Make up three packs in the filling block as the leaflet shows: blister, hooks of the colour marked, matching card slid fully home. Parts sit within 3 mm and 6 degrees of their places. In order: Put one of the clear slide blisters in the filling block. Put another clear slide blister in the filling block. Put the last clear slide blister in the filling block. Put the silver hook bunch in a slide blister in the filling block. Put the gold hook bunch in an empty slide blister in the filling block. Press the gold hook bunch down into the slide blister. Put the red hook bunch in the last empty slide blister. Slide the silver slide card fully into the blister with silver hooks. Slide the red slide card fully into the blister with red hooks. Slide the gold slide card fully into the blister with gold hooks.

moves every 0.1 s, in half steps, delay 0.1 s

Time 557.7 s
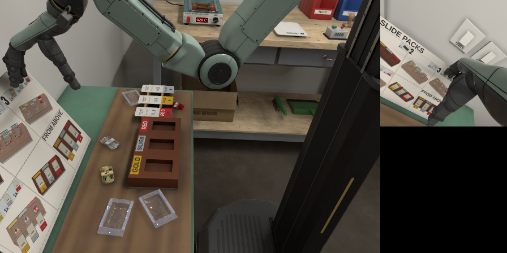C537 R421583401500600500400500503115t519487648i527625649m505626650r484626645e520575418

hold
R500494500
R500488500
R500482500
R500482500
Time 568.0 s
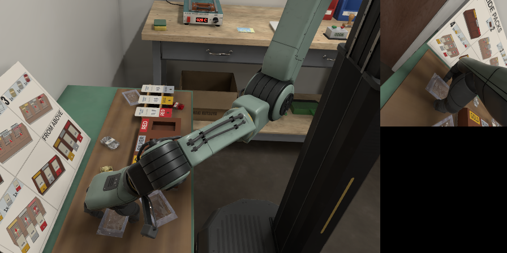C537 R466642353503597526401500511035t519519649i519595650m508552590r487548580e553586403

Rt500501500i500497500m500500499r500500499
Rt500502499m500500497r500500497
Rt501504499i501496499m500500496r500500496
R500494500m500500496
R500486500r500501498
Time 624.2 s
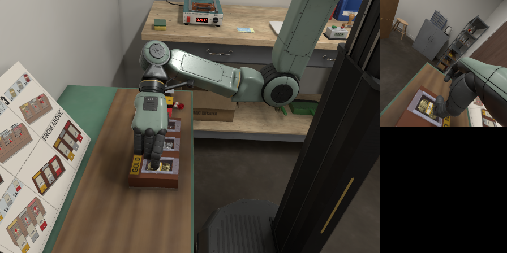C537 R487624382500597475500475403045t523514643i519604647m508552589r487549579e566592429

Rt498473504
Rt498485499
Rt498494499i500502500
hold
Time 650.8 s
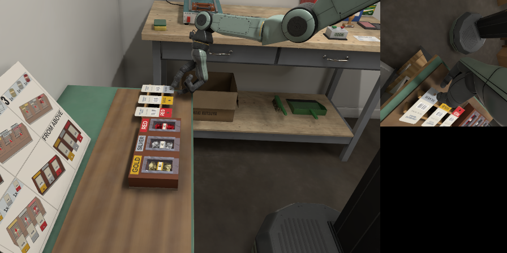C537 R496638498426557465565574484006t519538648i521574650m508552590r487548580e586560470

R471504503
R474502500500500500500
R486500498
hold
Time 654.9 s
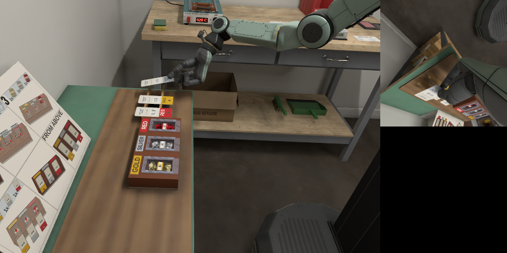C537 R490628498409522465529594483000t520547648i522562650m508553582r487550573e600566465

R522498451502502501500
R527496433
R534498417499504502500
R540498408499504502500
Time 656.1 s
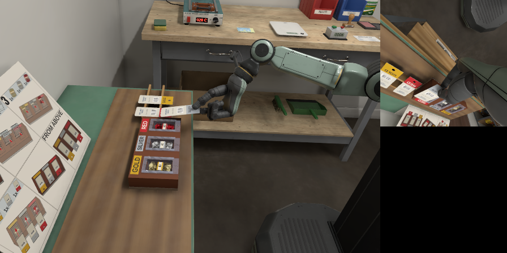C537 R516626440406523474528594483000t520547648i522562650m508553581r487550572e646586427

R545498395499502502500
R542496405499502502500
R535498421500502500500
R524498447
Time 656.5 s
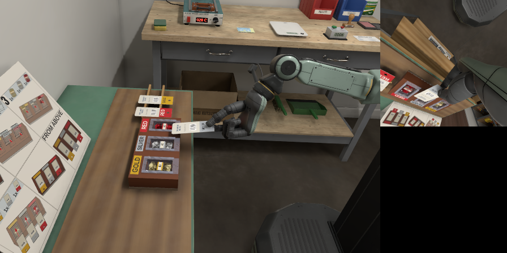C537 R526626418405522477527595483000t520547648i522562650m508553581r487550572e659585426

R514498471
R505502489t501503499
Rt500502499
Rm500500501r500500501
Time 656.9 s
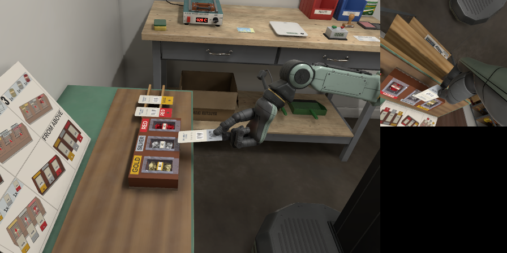C537 R529626412405523477527595482000t520547648i522562650m508553581r487550572e661585427

hold
R500502500498500499500i500498500
R497508501498498499500
R497516501499498497500
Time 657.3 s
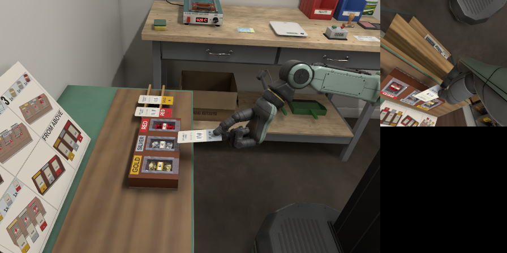C537 R529626412406523476527594482000t520547648i522562650m508553581r487550573e660585427

R497524501498498495500
R497528501
R500530500
R503526499
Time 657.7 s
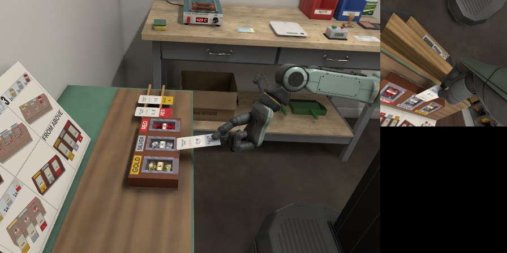C537 R528632412406525475530594481000t520547648i522562650m508553582r487550573e659585427

R503520499
R502514501
hold
hold
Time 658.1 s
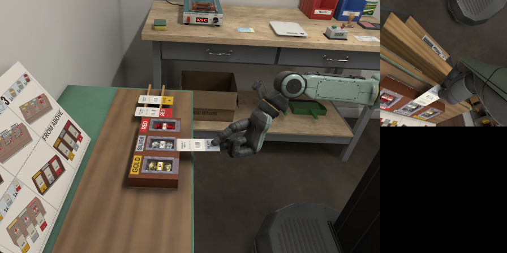C537 R528636412406525475530594481000t519547648i522562650m508553582r487550573e659585427

hold
R500488500
R500474500
R500466500
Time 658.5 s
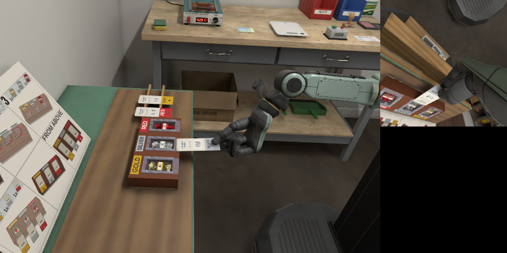C537 R528633412406525475530594481000t519547648i522562650m508553582r487550573e659585427

R500468500500502500500
R498488499
R498510499499502502500
R500524500t502503500m500500501
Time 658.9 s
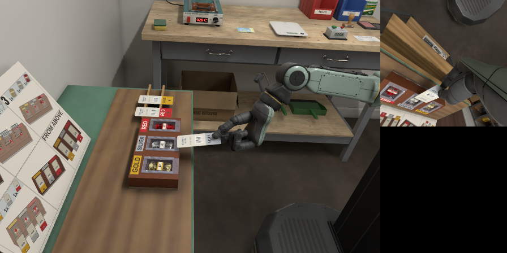C537 R528630412406524476529594481000t519547648i522562650m508553582r487550573e659585427

R502528501
R503524499
R503516499
hold
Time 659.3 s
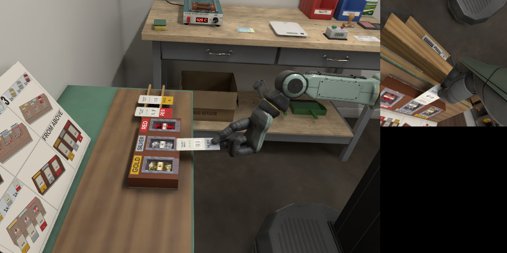C537 R528635412406524476529594480000t520547648i522562650m508553582r487550573e660585427

R500502500
hold
hold
R497500501503500499500
R494500500504500500500
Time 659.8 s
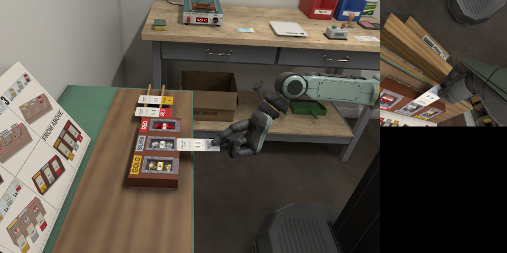C537 R528635412406524476529594481000t520547648i522562650m508553582r487550573e659585427

R490500498504500500500
R487500499
R485500500502500501500
R485500500
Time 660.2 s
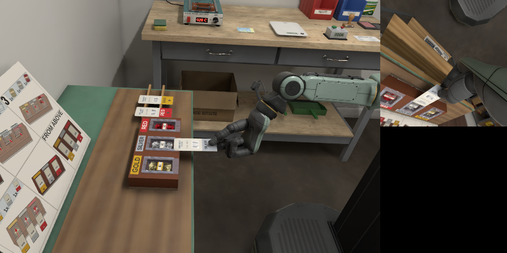C537 R525636412406525477529594483000t520547648i522562650m508553582r487550573e657585427

R487500501
R489498500
R494498500
hold
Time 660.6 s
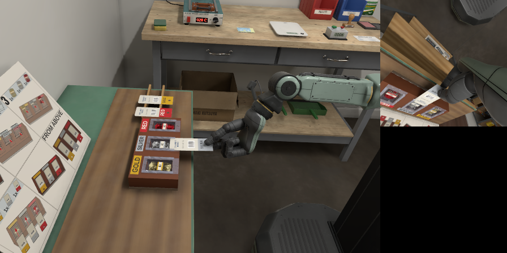C537 R523635412406524477529594484000t520547648i522562650m508553582r487550573e655586427

hold
R491502501
R482502501
R470502500501500498500
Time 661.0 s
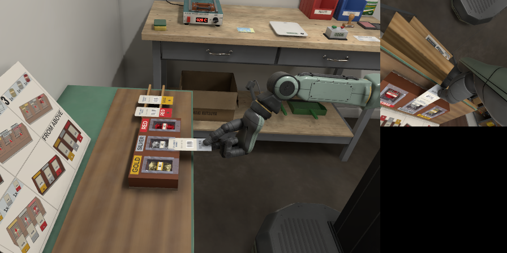C537 R521636412406524477528594484000t520547648i522562650m508553582r487550573e653586427

R460500498499500497500t501503499i501496499m500500499
R453500498500500496500
R452500500
R457500500500500496500
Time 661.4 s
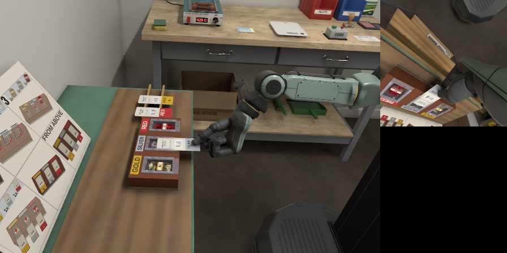C537 R511636412406526477530594484000t520547648i523562650m508553582r487550573e642586427

R467500501t501504499r500500499
R478500500m500500499
R489500500
R496500500
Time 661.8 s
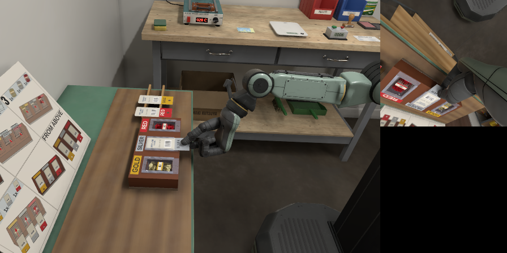C537 R506636412407528477532593483000t520547648i523562650m508553581r487550572e636585427

hold
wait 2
Rt501502499i500498499
Rt500499500i500501500
hold
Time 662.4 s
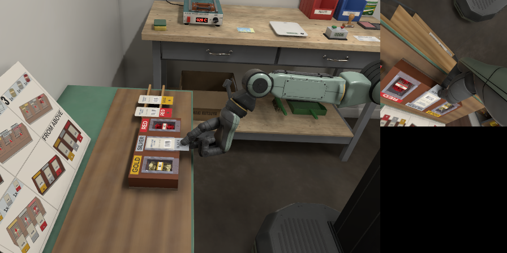C537 R506636412407528477532593483000t520546648i523561650m508553581r487550572e636585427

hold
Rt501500500i499503501
Rt500499500i499504501
Rt501495500i499509501
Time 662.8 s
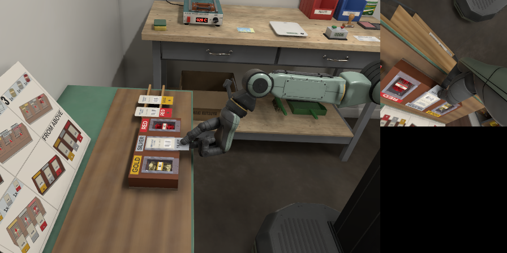C537 R506636412407528477532593483000t519545649i522563651m508553581r487550572e636585427

Rt500491500i498515500m500500504r500499504
Ri498515500m500499506r500499506
Rt500497500i499509500m500500507r500499506
Rt500501500i500499499m500500503r500500504
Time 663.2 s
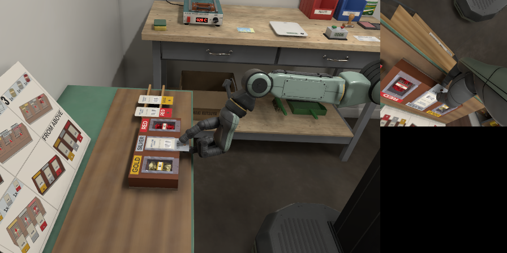C537 R506636412407528477532593483009t519537649i521577651m508552587r487548577e636585427

Rt500503500m500500503
hold
Rr500500501
Rt500501500
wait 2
R509500499t500499500i500501500
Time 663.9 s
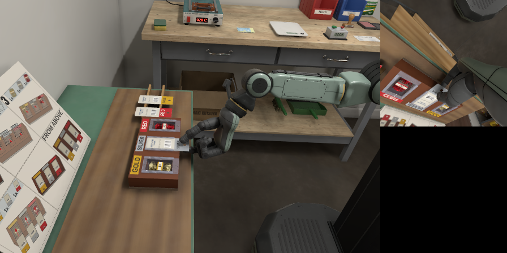C537 R506636412407528477532593483004t520540649i521573650m508552589r487548580e636585427

R518500503
R527500513501500498500
R530498532500500494500
R520496562500500485500
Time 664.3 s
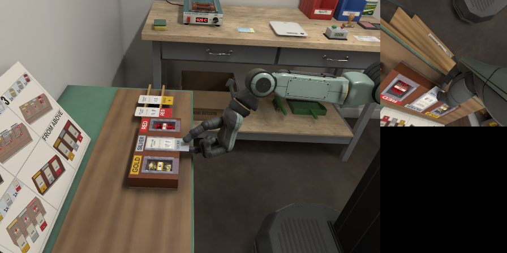C537 R511636414407529477533593484005t519539649i521573650m508552589r487548580e640586427

R506494589498500478500
R484494608497502475500
R466494618498502473500
R453494615501500472500
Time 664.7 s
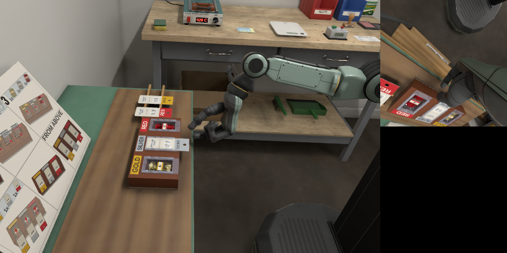C537 R511635434413543477548586482005t519539649i521574650m508552590r487548580e627584432

R446496603502500475500
R447502582500502478500
R454506559500502485500
R467508532501502492500
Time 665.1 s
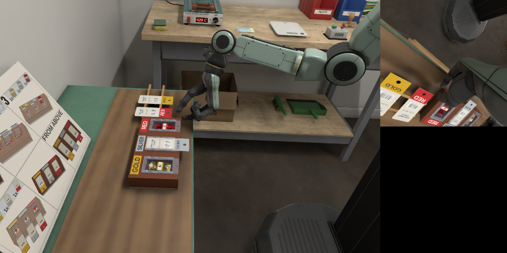C537 R500636455422557476561577482005t519539649i521574650m508552590r487548580e605576442

R482508512
R493504501
hold
R500500500
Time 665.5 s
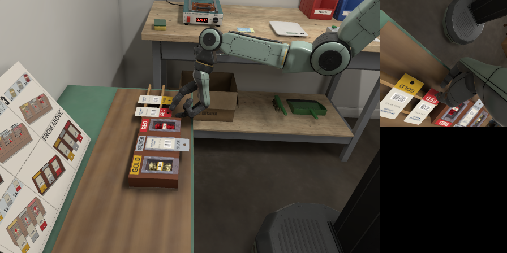C537 R496638458423559477563575482005t519539649i521574650m508552590r487548580e602574443

hold
hold
R489502500500498500500
R480506501
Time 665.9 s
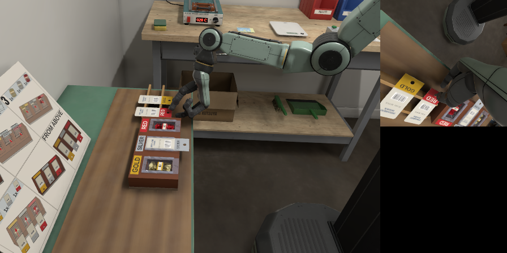C537 R496638458423559477563575482005t519539649i521574650m508552590r487548580e601573443

R474506500
R474502500
R485498500
hold
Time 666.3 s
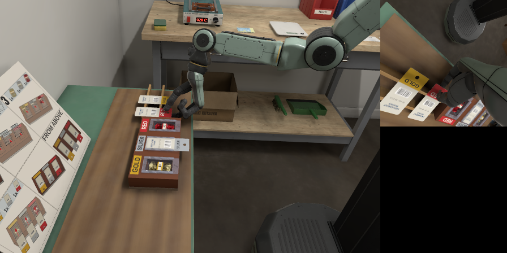C537 R490639458423559476563575482005t519539649i521574650m508552590r487548580e596570444

R500500500
R500500500
Rt500501500i500499500
Rt500505500i500496500
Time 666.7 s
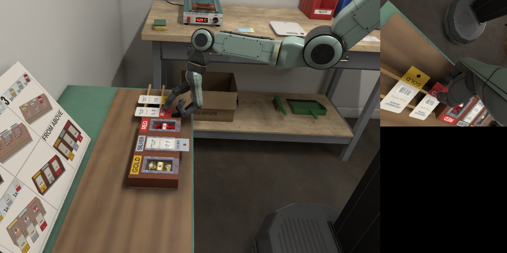C537 R490639458423559477563575482005t519539649i521573650m508552590r487548580e596570444

Ri500496500
Rt500505500i501495500
Rt500504500i501495500
Rt500504500i501495500
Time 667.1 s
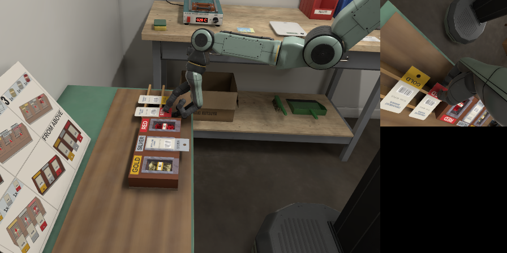C537 R490639458423559477563575482000t520544649i522569650m508552590r487548580e596570444

Rt500504500i500495500
Rt500502499i500498499
Rt501505498i501495498m500500497r500500497
R502498501500500506500m500499496r500500496
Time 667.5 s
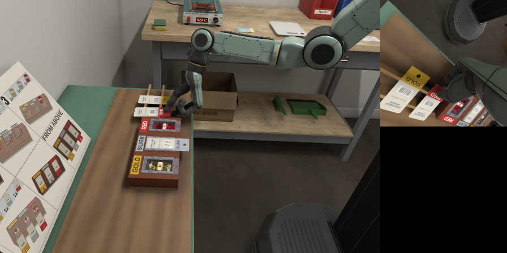C537 R490639458423559477563575482000t519546649i522566650m508552589r487549580e596570444

R502494501499500517500t501506499i501495499
R504486500500500532500m500500496r500500496
R507476499500500543500m500500496
R519462491500500541500i500496499r500500497
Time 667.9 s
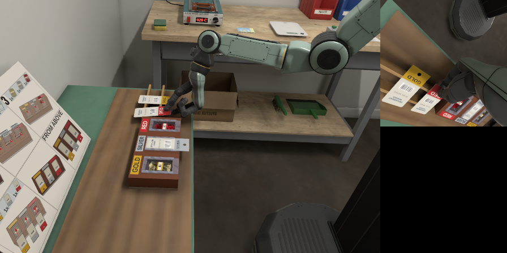C537 R491636458414545476549585482000t520548649i523564650m508552584r487549575e608577442

R531454483500500537500i500495499m500501497r500501498
R554460468500500526500
R576470451501500513500
R590482440500500506500t501505498i501495498r500501499
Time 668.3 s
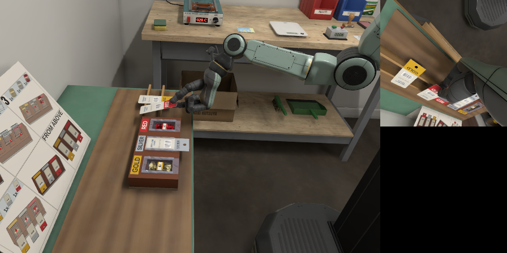C537 R500626453406525477529594482000t520548649i522563651m508553581r487550572e628584434

R596492436
R595500438
R585502446
R562502461
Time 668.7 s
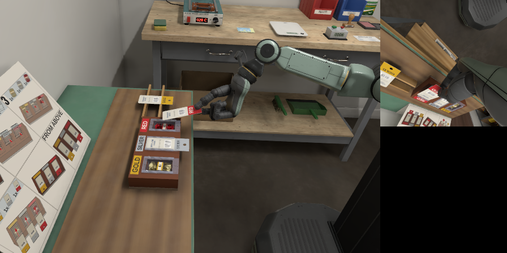C537 R520625439406524477528594482000t520548648i522563650m508553580r487550571e650586426

R537502474
R518502488t500504499i500497499
R506502496r500500501
Rm500500501
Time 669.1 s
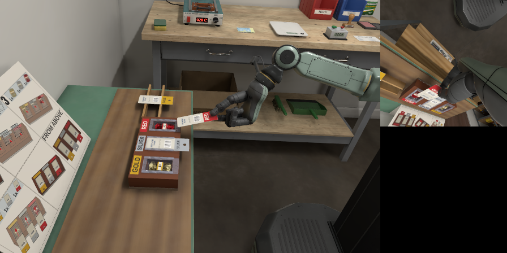C537 R528625435406523477527594482000t520548648i522563650m508553580r487550571e656585424

Rr500499501
hold
R501504498502504501500
R501508498503506503500
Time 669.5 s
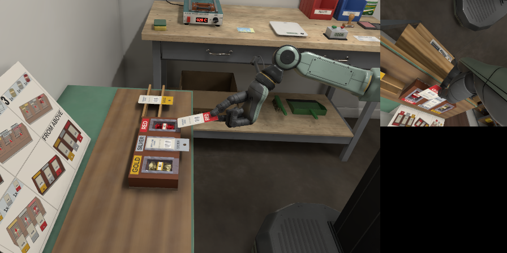C537 R527625435405523477527595482000t519548648i522563650m508553581r487550572e656585424

R502514496505508504500
R503520497505510504500
R503522497502508505500
R503522499501504503500
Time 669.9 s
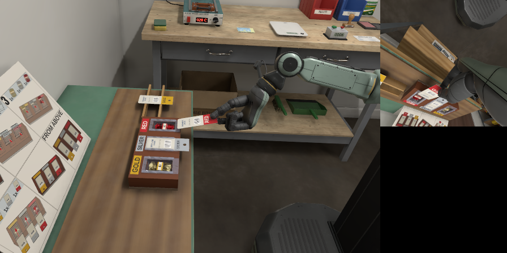C537 R528628434404521484523596483000t519548648i522563650m508553581r487549572e660585424

R503522499
R503526499
R502522501
R502516501
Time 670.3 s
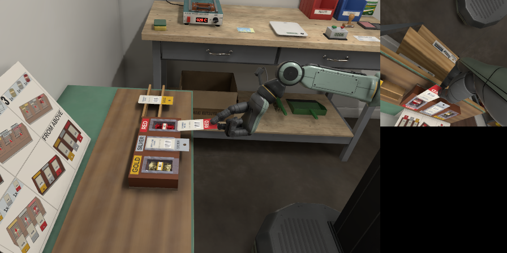C537 R528634434403520485522596483000t519548648i522563650m508553581r487549572e660585424

R500508500
hold
hold
hold
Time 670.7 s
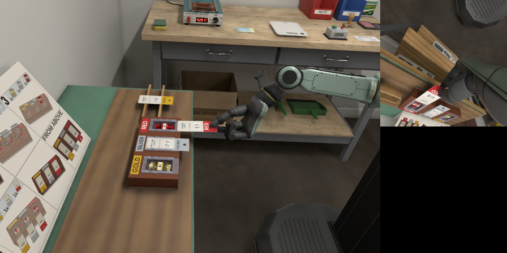C537 R528635434403520485522596483000t519548648i522563650m508553581r487549572e660585424

R498500499
R494500500
R489500500
R487500501
R487500501
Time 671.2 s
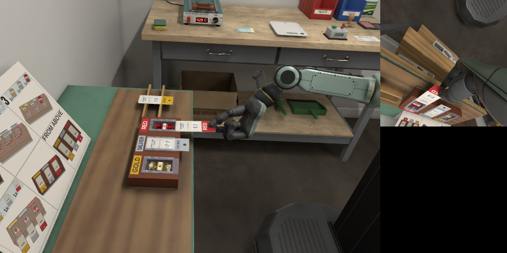C537 R526635434403520485522596483000t519548648i522563650m508553581r487549572e658585424

R487498501
R487498499
R492500499t502503499m500500501r500500501
R496500500
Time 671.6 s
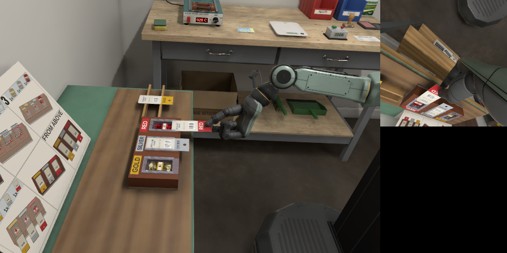C537 R524635434403520485522596484000t520548648i522563650m508553582r487549573e656585425

hold
R500500500
hold
R498500499
R492500499
R483500499
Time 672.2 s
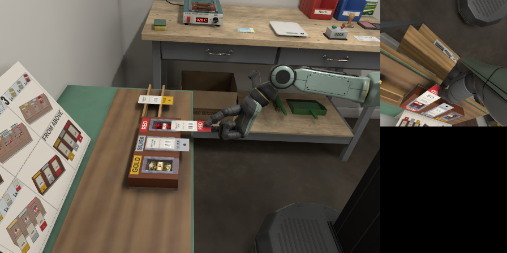C537 R523635434403520485522596483000t520548648i522563650m508553582r487549573e656585425

R470500500501502498500
R460500498500502496500
R453500498500500494500
R453500498500500494500
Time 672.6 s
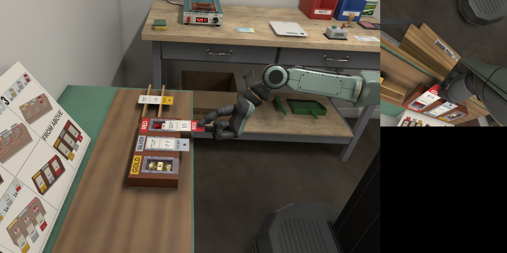C537 R517635434403521486524596483000t520548648i522563650m508553582r487549573e649586426

R459500500500500496500
R468500500500500496500
R478500500
R489500500
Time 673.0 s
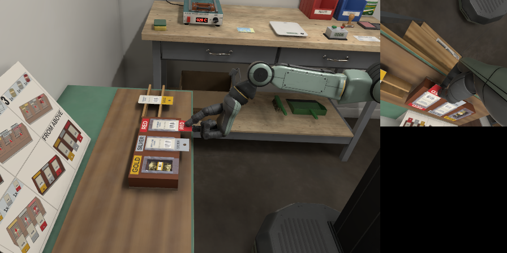C537 R507636434404525486527595483000t520548648i522563650m508553582r487549573e638585428

R496500498
hold
hold
hold
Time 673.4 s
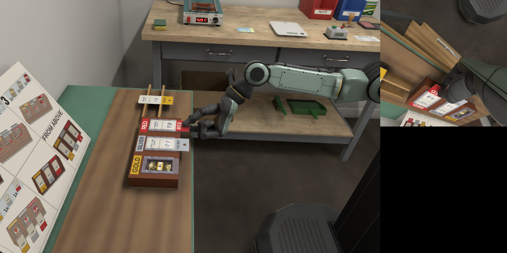C537 R506636434404525486528595483000t520548648i522563650m508553582r487549573e637585428

Rt500503499i500497499
Rt500501500i500499500
Rt500499500i500501500
hold
Rt500499500i500501500
Rt501499500i500501500
Rt500497500i499503500
Rt500494500i499507500m500500502r500500502
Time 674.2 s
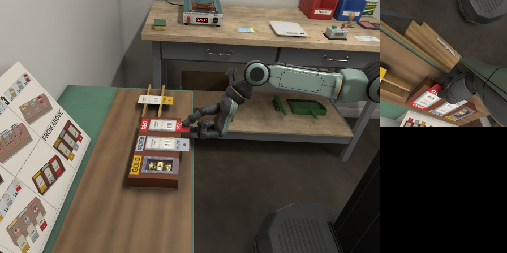C537 R506636434404525486528595483000t520546648i522566650m508553582r487549573e637585428

Rm500500505r500499504
Rm500499504r500499505
Rt500498500m500499504
Rm500500502r500500502
